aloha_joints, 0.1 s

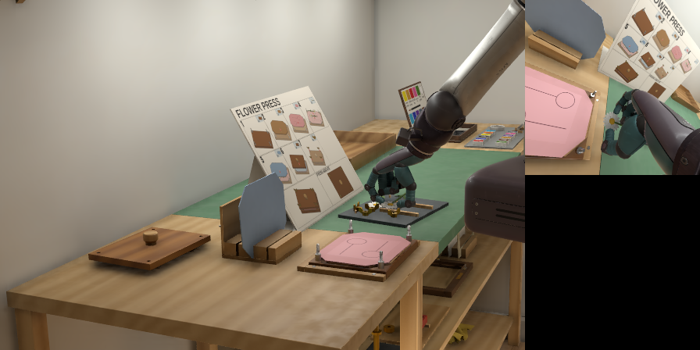R joints 62 57 42 110 44 -11 -94, 521 -164 69, 1 -1 -100, 100 6 1, 18, tips 17 24 106, 17 70 107, 6 44 67, -10 41 59, -21 40 54. Torso joints 790. Base. Camera -477 1111 505, 72 -66 -22, -68 -73 -4
[1.090, 0.997, 0.741, 1.928, 0.774, -0.192, -1.643, 0.19, 0.017, 0.024, 0.106, 0.017, 0.070, 0.107, 0.006, 0.044, 0.067, -0.010, 0.041, 0.059, -0.021, 0.040, 0.054, 0.790, 0.000, 0.000, 0.000]

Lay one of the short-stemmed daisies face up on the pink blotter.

[1.124, 1.047, 0.888, 2.120, 0.690, -0.400, -1.590, 0.03, 0.017, 0.027, 0.105, 0.017, 0.068, 0.107, 0.006, 0.044, 0.067, -0.010, 0.041, 0.060, -0.021, 0.040, 0.054, 0.790, 0.000, 0.000, 0.000]
